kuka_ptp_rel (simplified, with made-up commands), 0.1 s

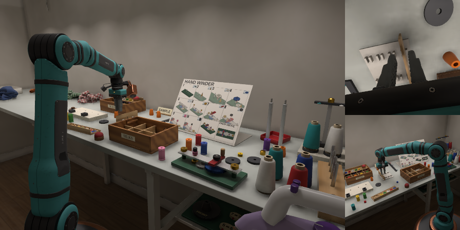R joints -49 8 98 0 74 29, 496 506 888, 0 0 -100, -35 94 0, 22. Base. Camera 62 -814 1220, 51 82 -26, 85 -53 -1

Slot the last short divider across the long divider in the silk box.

PTP_REL {A1 0.01, A2 0.19, A3 0.73, A4 0.00, A5 -0.92, A6 0.00}
